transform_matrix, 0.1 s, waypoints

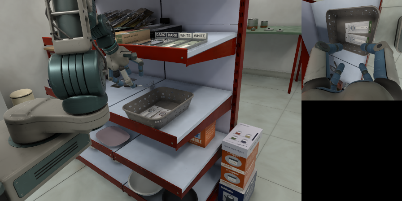R 485 -46 224, 49 -8 -87, -50 79 -35, 75, tips 0 -47 158, 47 0 158, 0 47 158, -46 0 158. Camera -245 -553 511, 79 45 -41, 46 -88 -8
matrix: -0.715 -0.498 0.490 0.485 -0.605 0.793 -0.076 -0.046 -0.351 -0.351 -0.868 0.224; gripper: 0.075; thumb: 0.000 -0.047 0.158; index: 0.047 0.000 0.158; middle: 0.000 0.047 0.158; ring: -0.046 0.000 0.158

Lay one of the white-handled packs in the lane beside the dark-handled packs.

matrix: -0.706 -0.509 0.492 0.529 -0.615 0.786 -0.069 -0.045 -0.351 -0.352 -0.868 0.134; index: 0.048 0.000 0.158; ring: -0.047 0.000 0.158
